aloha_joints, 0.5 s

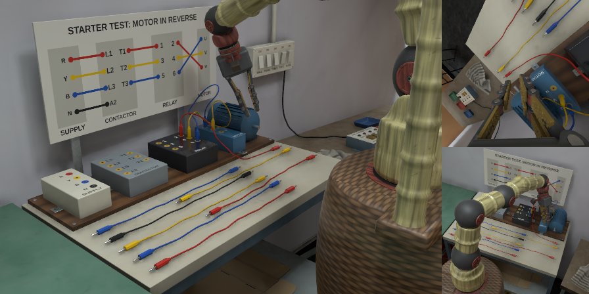R joints 14 12 82 20 -21 72 36, 632 -250 160, -16 -32 -93, 64 68 -34, 20. Torso joints 304. Base. Camera -239 847 561, 63 -69 -35, -74 -67 -1
[0.248, 0.202, 1.427, 0.352, -0.371, 1.261, 0.622, 0.15, 0.304, 0.000, 0.000, 0.000]

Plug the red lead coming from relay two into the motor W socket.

[0.468, 0.187, 1.469, 0.353, -0.119, 1.126, 1.067, 0.15, 0.304, 0.000, 0.000, -0.001]
